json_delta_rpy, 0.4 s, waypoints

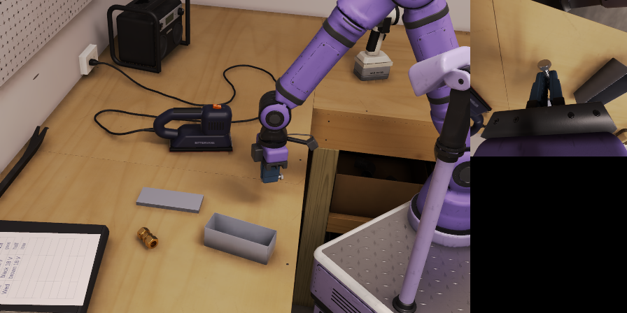R 534 274 99, -1 0 -100, -94 35 1, 8. Camera -393 1103 986, 66 -51 -56, -59 -81 5

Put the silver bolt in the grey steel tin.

{"arm": {"position": {"x": -81.7, "y": 85.1, "z": 1.1}, "rotation": {"roll": -0.3, "pitch": -0.1, "yaw": -25.4}, "grip": 0.01}}
